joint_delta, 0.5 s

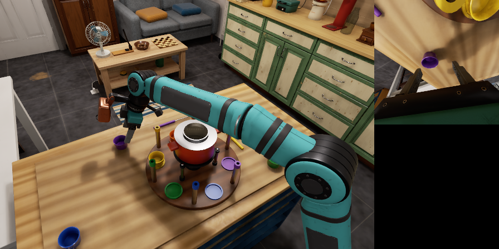R joints -17 20 77 19 71 -58, 850 313 108, 13 36 -92, -94 34 0, 75. Camera 223 486 726, 59 -43 -68, -57 -82 3

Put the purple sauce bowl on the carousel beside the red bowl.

R530517526697427339500
